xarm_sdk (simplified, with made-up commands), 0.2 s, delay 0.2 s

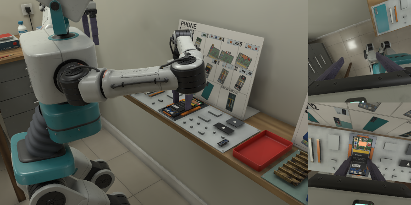R 445 -157 26, 0 0 -100, 17 -99 0, 61. L 235 281 218, 0 0 -100, 0 -100 0, 128. Base. Camera -88 -1009 569, 38 79 -47, 89 -45 -4
right.set_servo_cartesian([445.3, -156.6, 25.9, -180.0, 0.1, 9.8])
right.set_gripper_position(408)
left.set_servo_cartesian([234.7, 281.1, 217.8, 180.0, 0.0, 0.0])
left.set_gripper_position(850)
base.move(0.0, 0.0, 0.0)

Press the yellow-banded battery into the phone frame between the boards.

right.set_servo_cartesian([445.2, -156.8, 24.3, -180.0, 0.0, 9.7])
right.set_gripper_position(507)
left.set_servo_cartesian([234.6, 281.1, 217.8, 180.0, 0.0, 0.0])
base.move(-0.2, 0.0, 0.0)
